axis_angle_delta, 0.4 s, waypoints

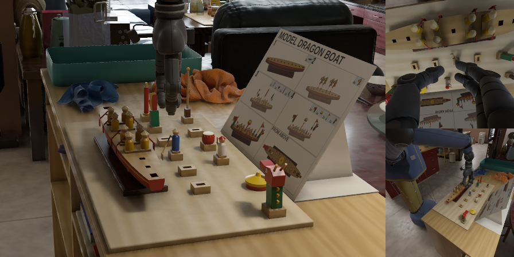R 795 -223 155, 2 0 -100, 53 85 2, 24, tips 0 -24 176, 15 22 178, -15 23 178. Camera 41 -1227 525, 60 73 -32, 78 -62 2

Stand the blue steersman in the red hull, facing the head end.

position: 2.0 0.8 -0.1; rotation: 0.05 -0.01 -1.00 37.5; thumb: 0.0 0.0 0.0; index: 0.0 0.0 0.0; middle: 0.0 0.0 0.0
